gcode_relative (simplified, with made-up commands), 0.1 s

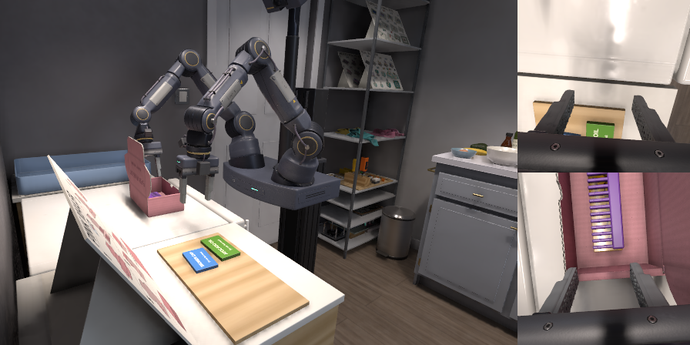R 483 -200 927, 3 34 -94, 100 -7 0, 60. L 490 168 954, 7 -1 -100, -100 6 -7, 67. Base. Camera 906 921 1271, -63 -73 -27, -77 64 5

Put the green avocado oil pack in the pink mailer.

T2 G91 G1 X1.2 Y27.9 Z-4.2 A0.1 B0.6 C0.3 S67.2
